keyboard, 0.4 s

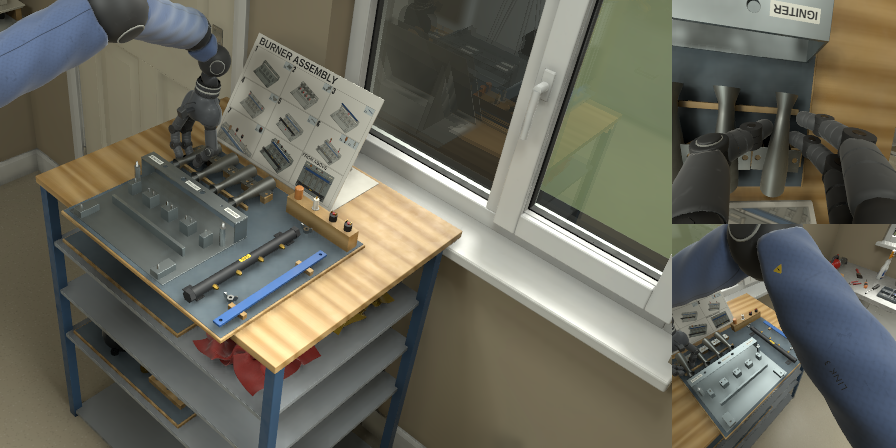R -227 1191 1718, -19 98 -8, -76 -9 64, 24, tips 0 -26 176, 15 25 178, -15 16 180. Base. Camera 2131, 7 62 78, 99 -12 0

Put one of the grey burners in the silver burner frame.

> x23 thumb 0 27 -11 index 0 -20 -7 middle 0 -18 -10
